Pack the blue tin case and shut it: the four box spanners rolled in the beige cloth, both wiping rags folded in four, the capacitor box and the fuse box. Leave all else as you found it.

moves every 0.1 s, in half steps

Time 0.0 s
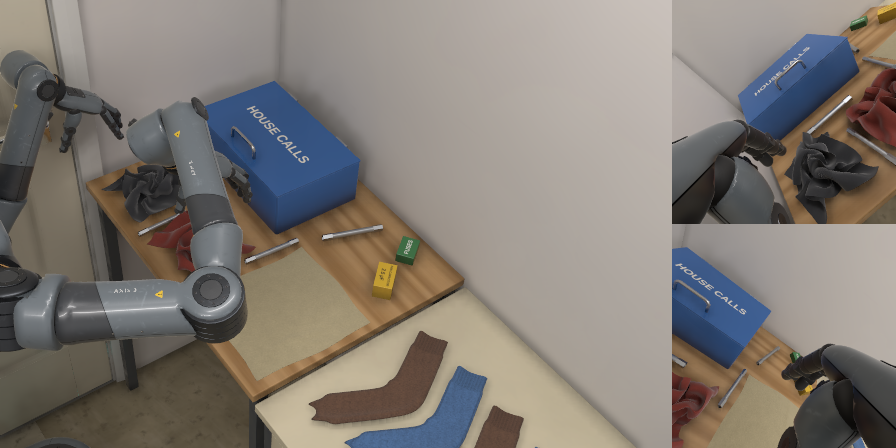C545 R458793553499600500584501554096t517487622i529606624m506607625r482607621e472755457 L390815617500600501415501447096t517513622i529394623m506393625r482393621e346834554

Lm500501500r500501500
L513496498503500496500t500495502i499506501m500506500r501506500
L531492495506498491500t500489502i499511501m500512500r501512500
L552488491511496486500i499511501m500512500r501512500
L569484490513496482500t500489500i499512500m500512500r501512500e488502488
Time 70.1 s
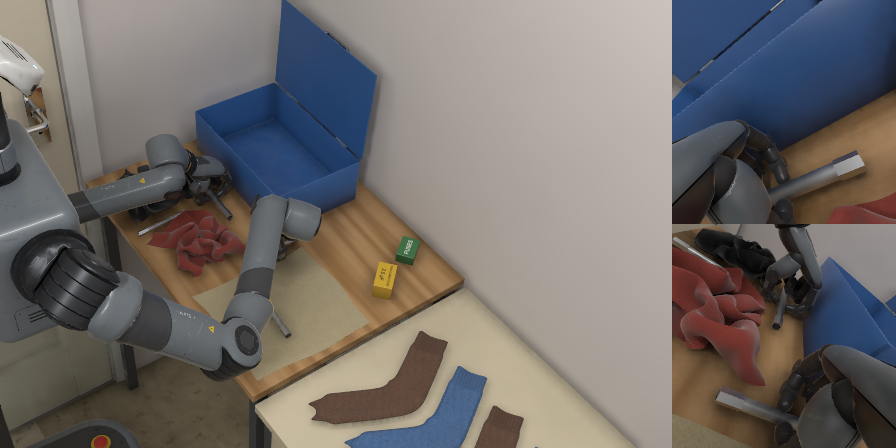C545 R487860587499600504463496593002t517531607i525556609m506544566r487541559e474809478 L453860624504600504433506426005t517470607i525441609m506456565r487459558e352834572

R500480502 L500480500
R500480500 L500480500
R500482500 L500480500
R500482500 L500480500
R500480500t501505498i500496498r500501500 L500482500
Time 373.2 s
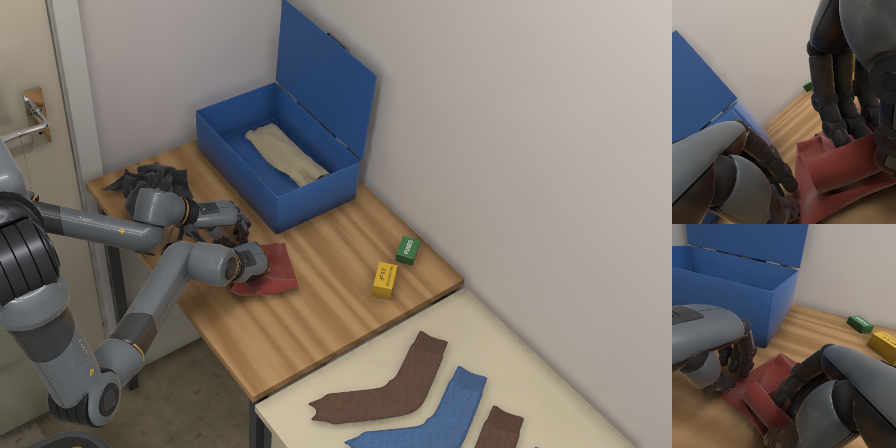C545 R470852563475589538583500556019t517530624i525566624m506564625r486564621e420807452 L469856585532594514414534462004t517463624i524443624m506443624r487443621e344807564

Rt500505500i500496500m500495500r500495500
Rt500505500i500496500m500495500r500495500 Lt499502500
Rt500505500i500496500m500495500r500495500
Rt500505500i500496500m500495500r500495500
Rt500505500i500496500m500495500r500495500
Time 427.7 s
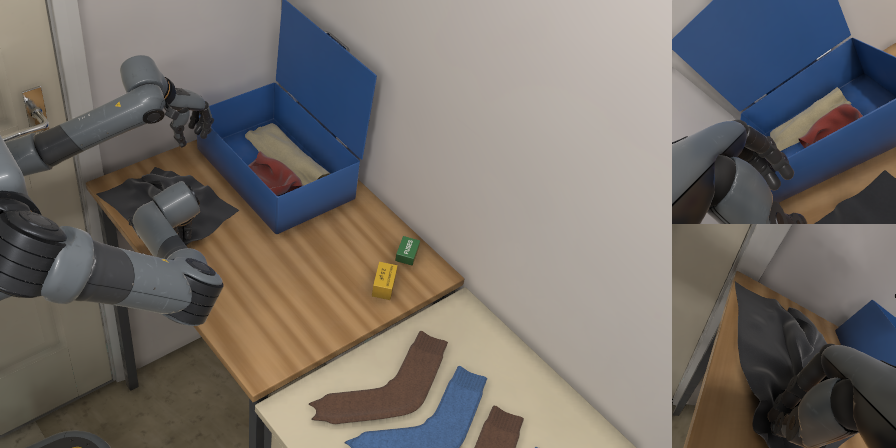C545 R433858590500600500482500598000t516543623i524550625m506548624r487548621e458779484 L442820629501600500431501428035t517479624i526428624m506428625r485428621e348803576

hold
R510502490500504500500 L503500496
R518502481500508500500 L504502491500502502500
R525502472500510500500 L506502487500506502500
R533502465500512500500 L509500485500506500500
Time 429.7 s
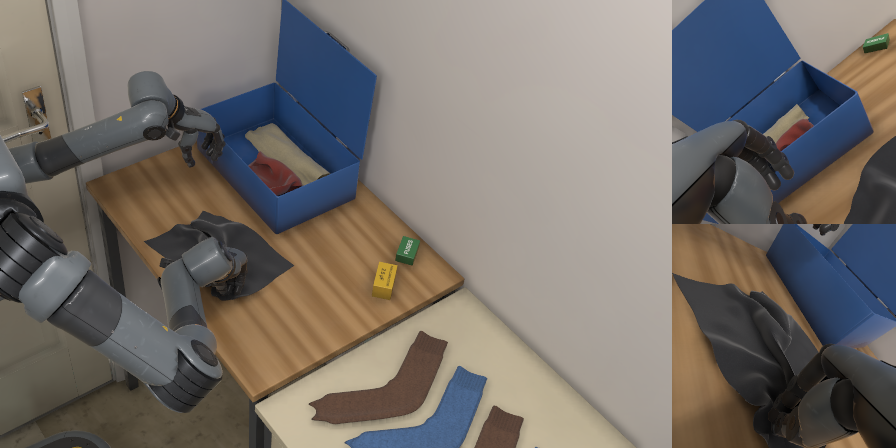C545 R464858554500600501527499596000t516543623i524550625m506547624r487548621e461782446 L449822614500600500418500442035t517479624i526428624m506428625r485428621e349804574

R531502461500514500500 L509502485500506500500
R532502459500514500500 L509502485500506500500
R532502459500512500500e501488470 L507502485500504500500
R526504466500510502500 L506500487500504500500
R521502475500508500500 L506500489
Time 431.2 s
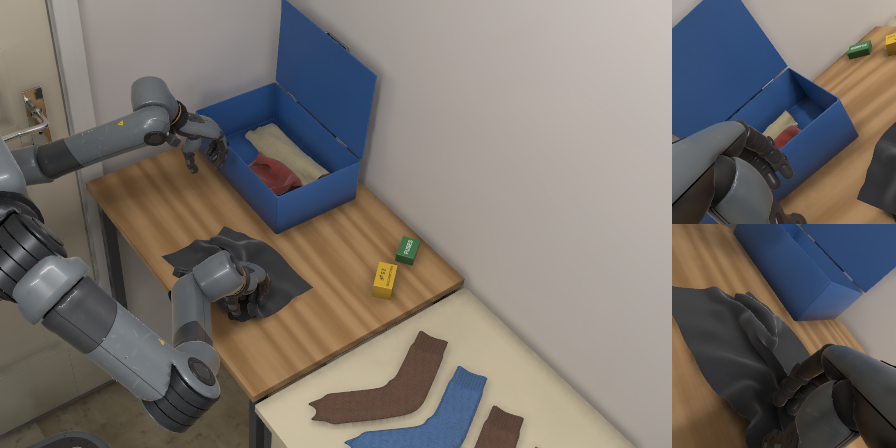C545 R473853542500600500539500592032t517524624i526572625m506573626r485575622e461777434 L451822610500600500415500447035t517479624i526428624m506428625r485428621e349804573

R502476500i501508499m500505498r500504498
R500476500
R500476500
R502478498
R502482498
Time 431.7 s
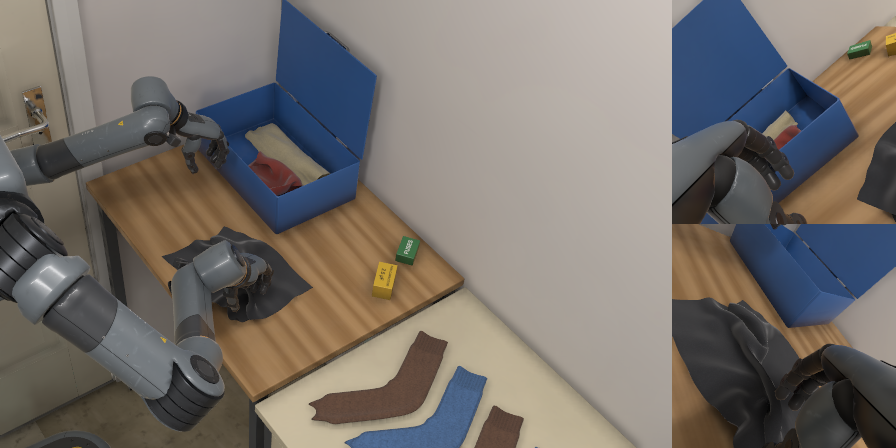C545 R474847542500600500539500592044t516517623i526577625m506577624r485578621e463774433 L451822610500600500415500447035t517479624i526428624m506428625r485428621e349804573

R500488498
R500492500
hold
hold
hold
R502498502
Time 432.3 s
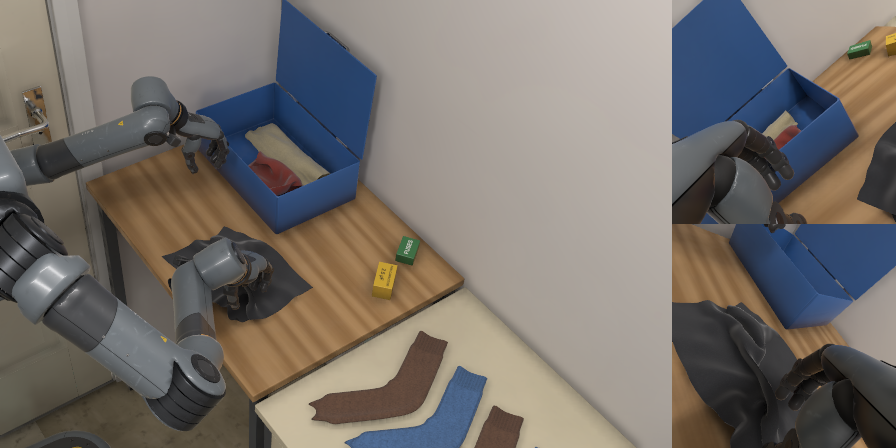C545 R474845542500600500539500592044t516517623i526577625m506577624r485578621e463773432 L451822610500600500415500447035t517479624i526428624m506428625r485428621e349804573

R502494513502500498500
R507484532505500495500e487526514
R514470549508504491500e475548524
R521462554508508489500e464560532
R532460550508512491500e453568538
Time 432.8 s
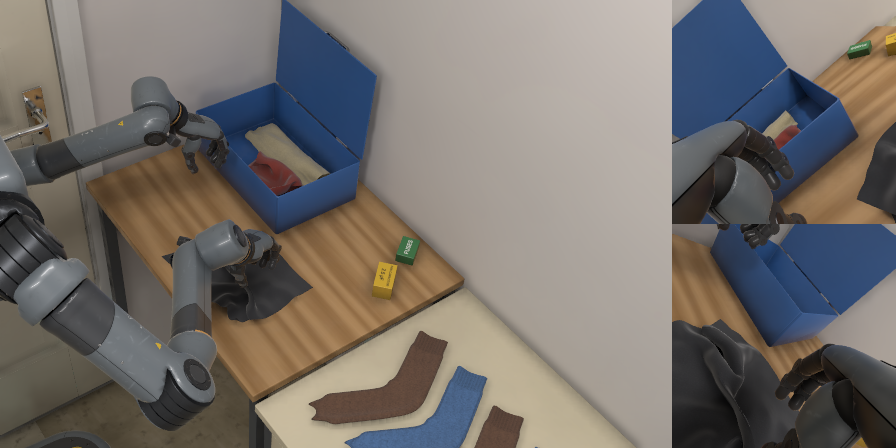C545 R478838553507600505542492590044t516517623i526577625m506577624r485578621e459782438 L451822610500600500415500447035t517479624i526428624m506428625r485428621e349805573

R542460538505518495500e439572544
R550472515502524498500e431568545
R550486495500526502500e425562544
R545504475495526507500e428552540
R535516464492524509500e435540533
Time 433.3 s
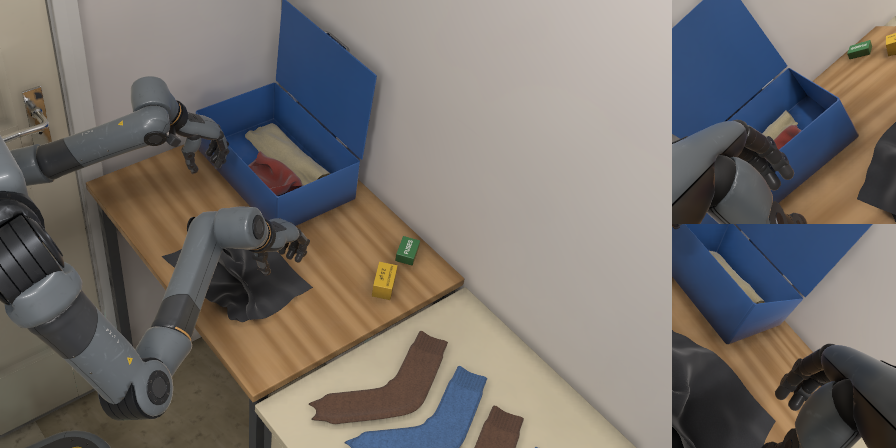C545 R490834554505600504560493580044t516517623i526577625m506577624r485578621e441799449 L451822610500600500415500447035t517479624i526428624m506428625r485428621e349804573

R523522463492520509500e447528525 L500500500
R513516474495512507500e465516516
R504508487497506504500e484508507
Re496504501
R500500500
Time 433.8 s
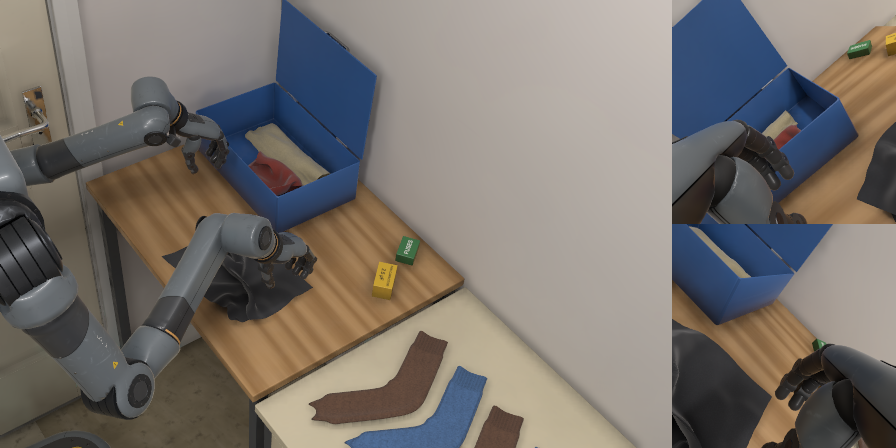C545 R493837548500600500568500573044t516517623i526577625m506577624r485578621e433803453 L451822610500600500415500447035t517479624i526428624m506428625r485428621e349805573

R500500500
Li500499500m500499500r500499500
R502502502500498500500 L503506496t500501500i500498500m500498500r500498500
R506506509500496500500 L508514491500496500500
R511512516500494500500 L513524484500494498500
R515516521500492500500 L518534481500492498500t500501500
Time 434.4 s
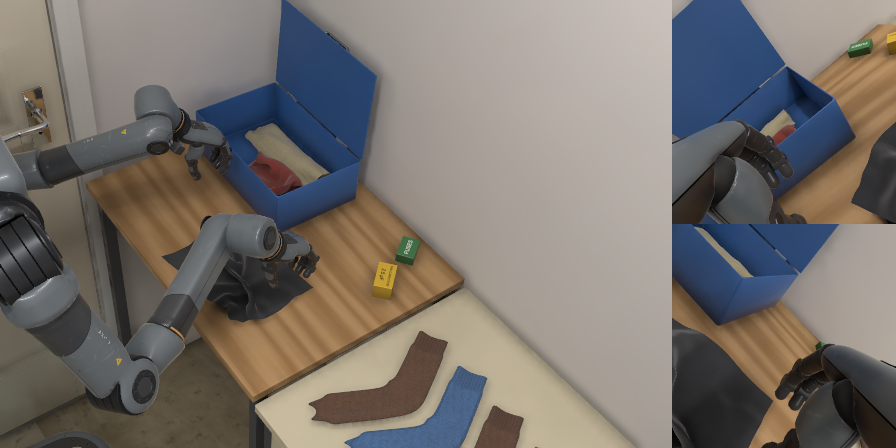C545 R495839550500600500565500576044t516517623i526577625m506577624r485578621e435802455 L453826607501600500417501444037t517480624i526426624m506426625r485426621e350805572

R516518523500490500500 L520538477500490500500
R516518523502490498500 L520538477500490500500
R516516523502490498500 L520538477500490500500e507500493
R516516523500490500500 L521538475500490500500e503496509
R516518523500490500500 L520538479500490498500e505498507
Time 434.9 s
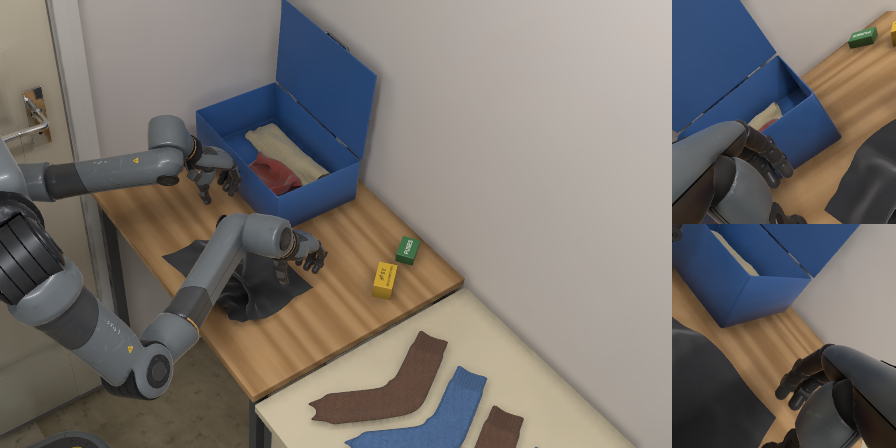C545 R500844557500600500557500582044t516517623i526577625m506577624r485578621e440800460 L459837601501600500423501436038t517480624i526426624m506426625r485426621e352805569

R518518526500490500500 L520540479500492498500e510498502
R517520521502490500500 L520540481500494500500e508496510
R513524517502492498500 L515544484500496500500e506496511
R510530512500494498500 L510546490500498500500e506500501
R506530509 L509546494e507500495
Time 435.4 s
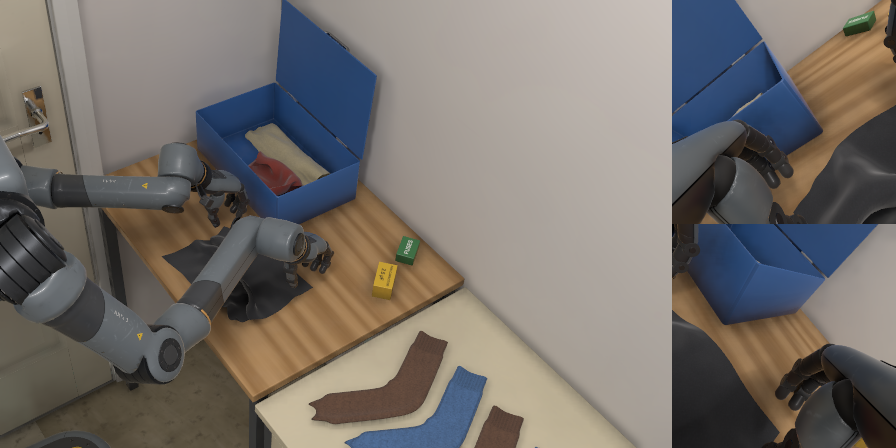C545 R503851562501600501551499586044t516517623i526577625m506577624r485578621e444797465 L463848597500600500426501433038t517480624i526426624m506426625r485426621e354805570

R505528505 L507542495
R504524503 L505534495
R502514500 L503520496
hold
L500500500
hold
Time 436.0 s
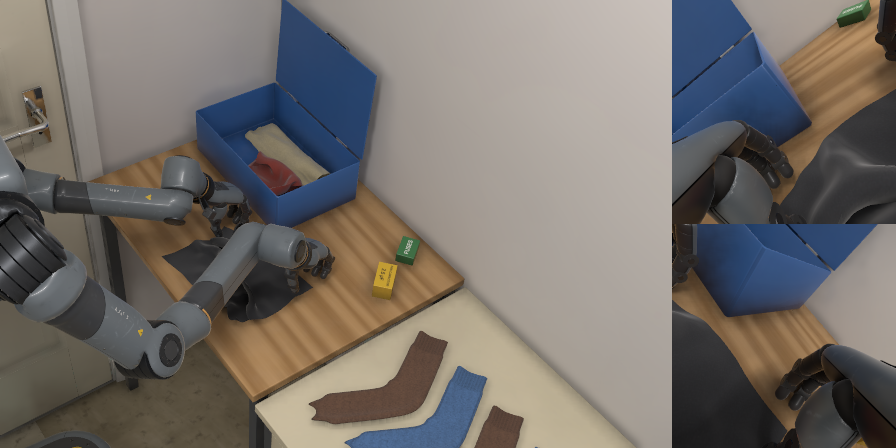C545 R504856563501600501551499586044t516517623i526577625m506577624r485578621e444797467 L464855596501600500426501433038t517480624i526426624m506426625r485426621e356805569

hold
R500502500
L500502500
R500504500 L500506500
R500506500 L500508500
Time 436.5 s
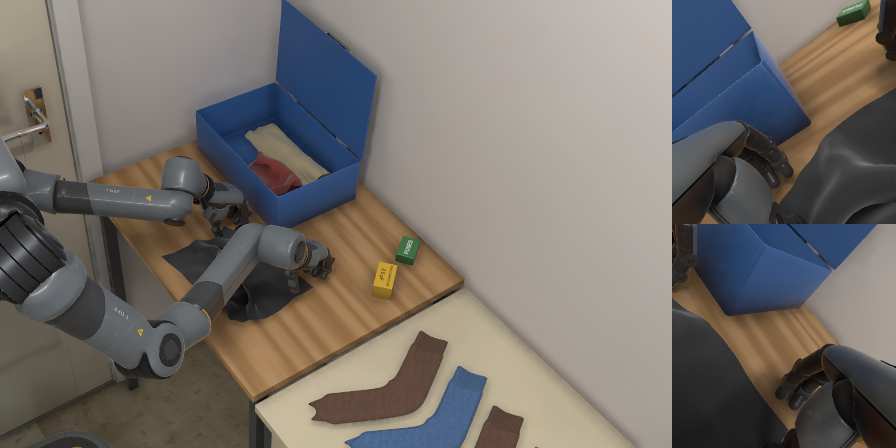C545 R504856563501600501551499586044t516517623i526577625m506577624r485578621e443797467 L465856596501600500426501433038t517480624i526426624m506426625r485426621e356805569

R500508500 L500508500
R500508500 L500506500
R500506500 L500506500
R500506500 L500506500
hold
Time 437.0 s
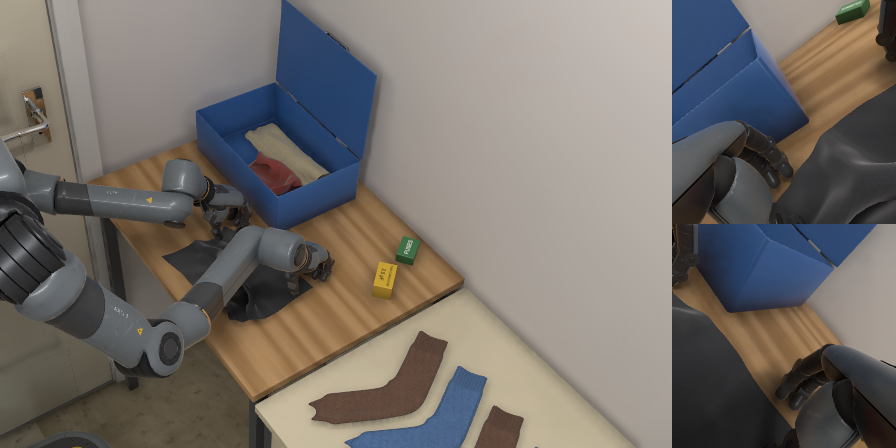C545 R504858563501600501551499586044t516517623i526577625m506577624r485578621e443797468 L465857596501600500426501433038t517480623i526426624m506426625r485426621e356805569

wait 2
R498504498t501504500i500497500m500497500r500497500 L498504500t500497500i500502500m500504500r500504500
R497504495t501506500i500495500m500495500r500495500 L496502497t500495500i500504500m500505500r501506500
R497504495 L494502497m500505500
R497504495i500495500m500495500r500495500 L494502497t500496500i500504500m500505500r501506500
R497504493t500503500i500495500m500495500r500495500 L496502497t500496500i500504500m500505500r501506500
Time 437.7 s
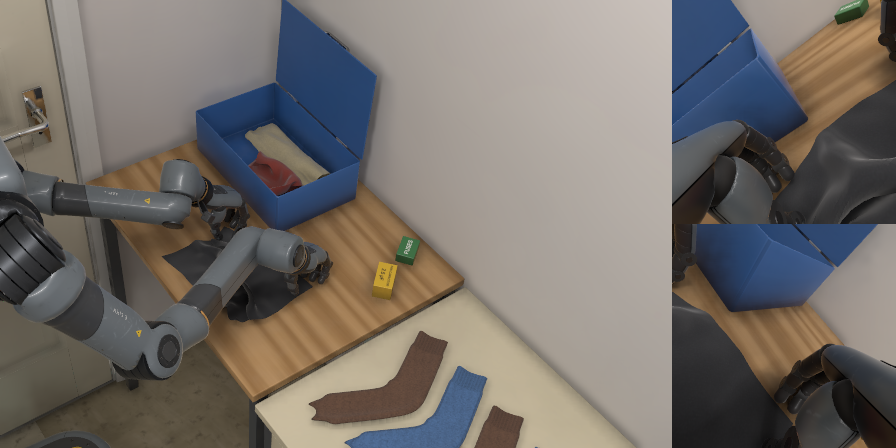C545 R503858562501600501551499586034t517522623i526572625m506572624r485573621e443797467 L464857595501600500426501433029t517476623i526430624m506431625r486432621e355805569

R497504493t500503500m500495500r500495500 L496502497t500496500i500504500m500505500r501506500
R497504493t500503500i500495500m500495500r500495500 L496502497t500496500i500504500m500505500r501506500
R497504493i500495500m500495500r500495500 L496504497t500496500i500504500m500505500r501506499
R497504493t500503500m500495500r500495500 L496504497t500496500i500504500m500506500r501506499
R497504493t500502501i500495500m500495500r500495500 L496502497t500496500i500504500m500506500r501506500
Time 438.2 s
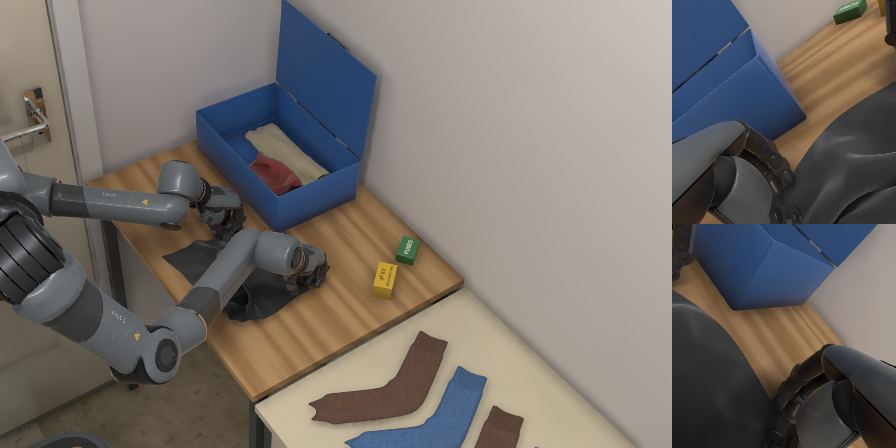C545 R503858561501600501551499586022t517526623i525565625m506565624r486565621e442798466 L463857595501600500426501433018t517471624i525435624m506438625r486441621e354806568

R497504493t500502501i500495500m500495500r500495500 L494502497t500496500i500504500m500506500
R497504493t500502501i500495500m500495500r500495500 L494504497t500496500i500504500m500506499r500505500
R497504491t500503500i500495500m500495500r500495500 L496502497t500496500i500504500m500506499r501506500
R497504491t500504500i500495500m500495500r500495500 L496502497t500496500i500504500m500506500r501506500
R497506493t500504500i499495500m500495500r500495500 L496502497t500496500i500504500r500505500
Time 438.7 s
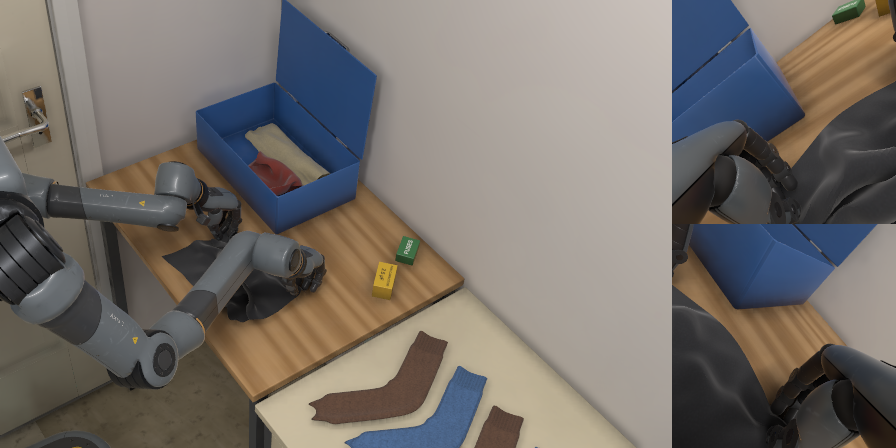C545 R502858559501600501551499586008t517533623i524558625m506556625r487557621e441799464 L462857594501600500426501433003t517465623i525442625m506448624r487450621e353806568

R497504493i499494500m500495500r500495500 L496502497t500496500i500505500m500505500
Rt500503501i499494500m500495500r500495500 Lt500496500i500505500
Rt500503500i499494499m500495500r500495500 Lt500496500i500505500
Rt500505500i499493498m500495499r500495500 Lt500495500i499506500
Rt500506500m500495499 Lt500495500i499506499
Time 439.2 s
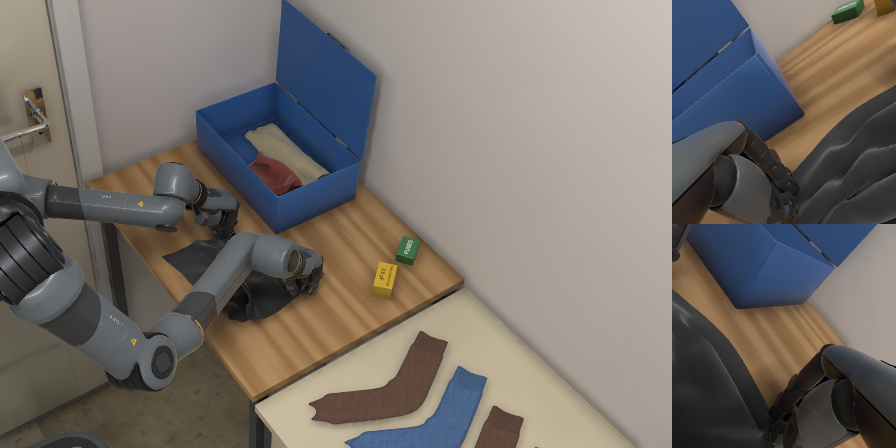C545 R501858558501600501551499586000t516536624i524553625m506551626r487550621e441799463 L461857593501600500426501433000t517461624i524448625m506452625r487453621e352806567

Rt501509498i499494498m500496498 Lt500494500
Rt502520493i499487495m500492496 Lt500494499
Rt504530486i498480491m500488493 Lt500496498i500502499m500500499r500498500
R500504498t504532486i498479491 L502502502t500506499i501492501m500493501r499493500
R500500498 L502500502t500515499i502482501m500481500r498474502
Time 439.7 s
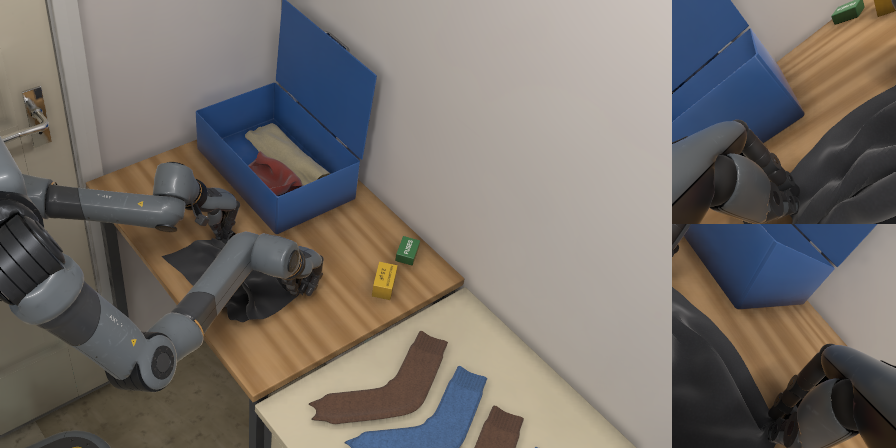C545 R501858558501600501551499586000t516537624i524552625m506551626r487548621e441799463 L461857593501600500426501433000t517461624i524449625m506450625r487451621e352806567

R500494498m500488494 L502496502t501518500i502476500m500476500r498475500
R500492498 L504492501t500522499i502480498m500482499
R498488500t505532486 L504490501t500516499i501486498m500488499r499492498
R498488500 L504490503t499507499i501495499r500496499
R498488500 L503494505t500501500
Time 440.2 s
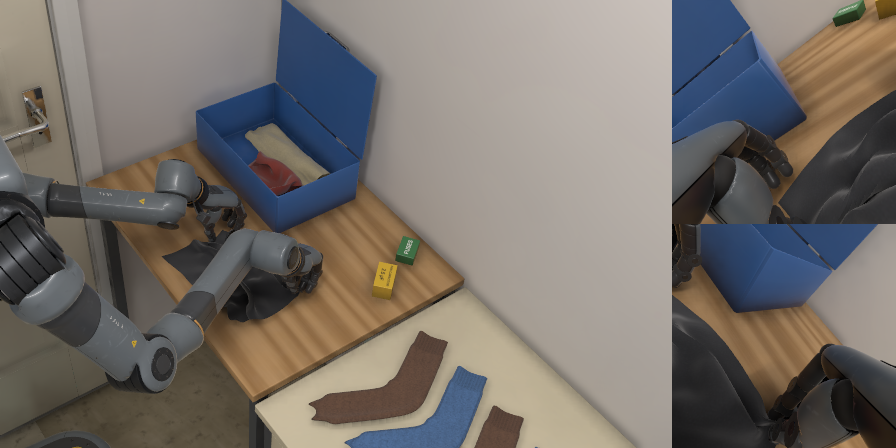C545 R501855558501600501551499586000t515537624i524551625m506551626r487548621e441799462 L462855594501600500426501433043t517484623i526424624m506425624r485425621e353806568

R498490500 L505496505500498502500t500498500r500499500
R500490500 L507498505498498502500
R500488500 L507500505498500502500
R498488500 L507500505
R498488500 L507498507498500502500
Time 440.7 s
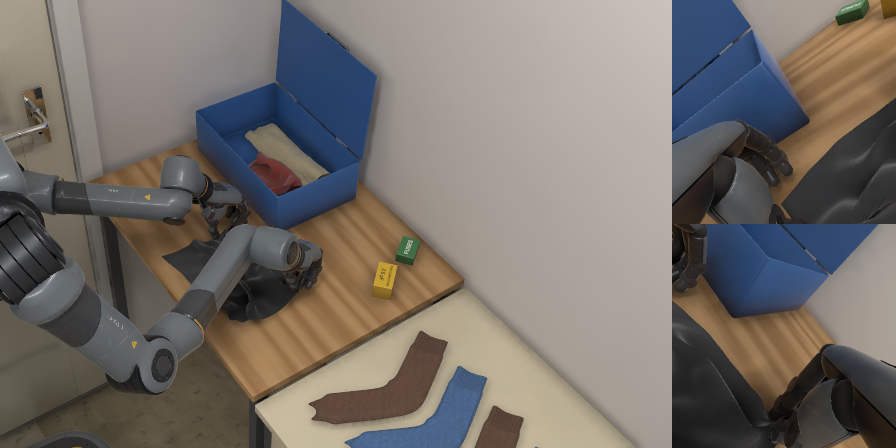C545 R501852558501600501551499586000t515537624i524551625m506551626r487548621e441799461 L464855595499600499426499433042t517483623i526424624m506424624r485424621e355805569

R498488500 L505498507498500502500
R498490500 L505500505498500502500
R498494500 L506500503
R500494500 L504498503500500502500
hold
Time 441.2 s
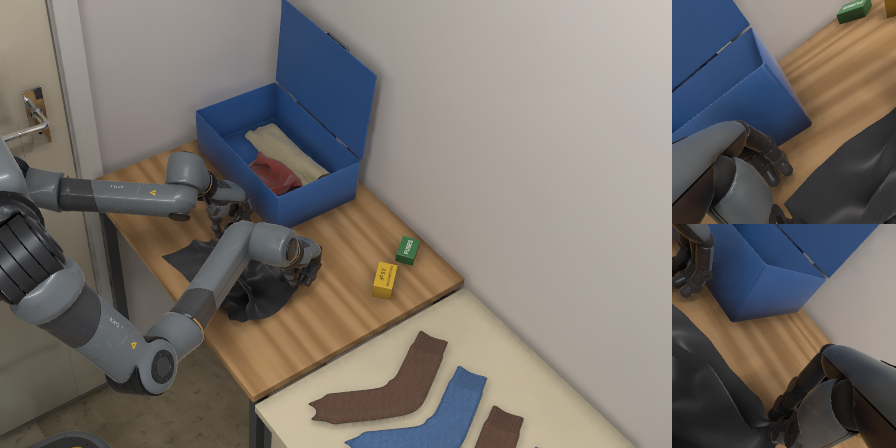C545 R500850558501600501551499586000t515537624i524551625m506551626r487548621e441799461 L465854597498600498426497433042t517483623i526424624m506424624r485424621e358805570

hold
hold
L500502498500502498500
L503502496
L505502495502504498500
L508502491502504498500
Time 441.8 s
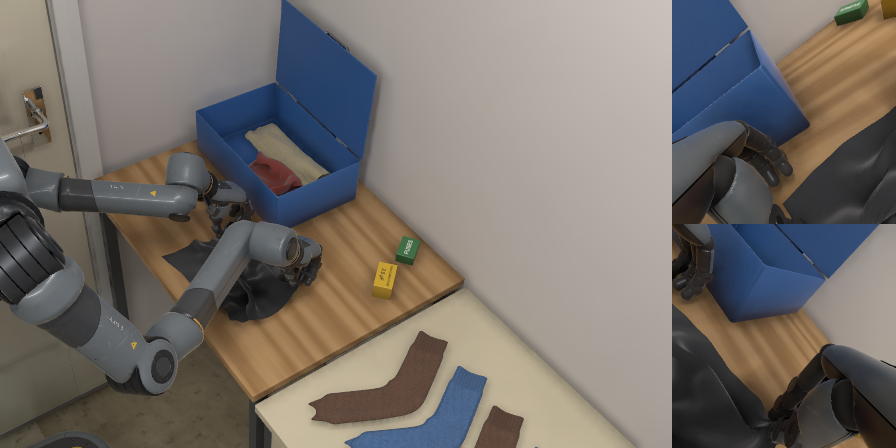C545 R500850558501600501551499586000t515537624i524551625m506551626r487548621e441799461 L466855596498600498425498434042t517483623i526424624m506424624r485424621e358805569

L505506493
L503508494500502498500
L500510498
L498510500
L500508500
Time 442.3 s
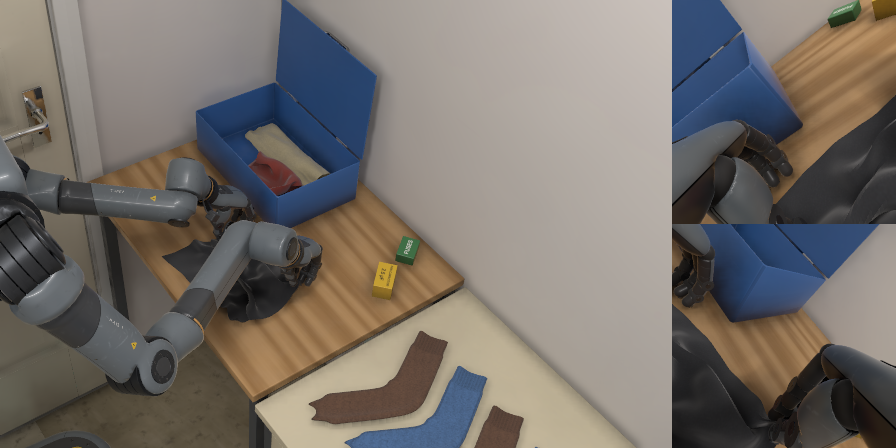C545 R500850558501600501551499586000t515537624i524551625m506551626r487548621e441799461 L466857595499600499424499435042t517483623i526424624m506424624r485424621e358805569

L500506500
hold
hold
L498504500t500496500i500504500m500504500r500504500
L496504497502500498500
L495504495m500504500r500504500
